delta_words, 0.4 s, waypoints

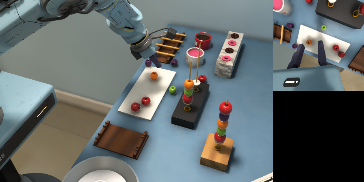R 34 618 795, 47 88 7, 13 0 -99, 40. Camera 740, -4 68 73, 100 5 0

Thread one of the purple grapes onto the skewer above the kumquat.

R left 39 down 62 away 108 ccw 16
